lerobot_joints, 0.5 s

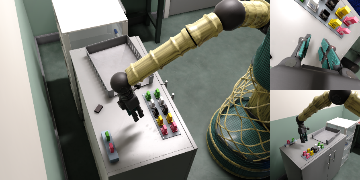R joints 124 -10 -24 75 -147 72 -22, 853 -265 83, -23 14 -96, 7 99 13, 36. Torso joints 533. Base. Camera 1398 350 1264, -41 -47 -78, -77 64 2
{"j1.pos": 124.2, "j2.pos": -10.2, "j3.pos": -24.0, "j4.pos": 75.0, "j5.pos": -147.0, "j6.pos": 72.1, "j7.pos": -21.6, "grip.pos": 32, "t1.pos": 532.8, "forward.pos": 0.0, "left.pos": 0.0, "turn_left.pos": 0.0}

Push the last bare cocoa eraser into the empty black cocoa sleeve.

{"j1.pos": 130.5, "j2.pos": 1.6, "j3.pos": -21.0, "j4.pos": 86.2, "j5.pos": -131.1, "j6.pos": 39.5, "j7.pos": -63.7, "grip.pos": 32, "t1.pos": 532.1, "forward.pos": 0.0, "left.pos": 0.0, "turn_left.pos": 0.0}
